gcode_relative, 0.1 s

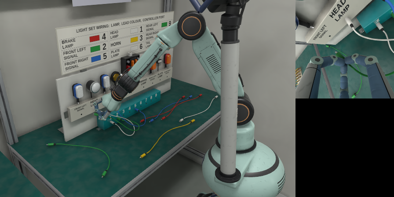R 523 248 160, 58 19 -79, -73 -29 -61, 2, tips 0 -8 130, 9 2 134, -8 2 134. Base. Camera -292 937 774, 54 -71 -44, -79 -62 2

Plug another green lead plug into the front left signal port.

G91 G1 X10.5 Y6.8 Z-4.1 A1.3 B-0.1 C-5.3 S0.0
M100 (index) 0.9 -0.1 1.1
M100 (middle) -1.0 1.0 1.0
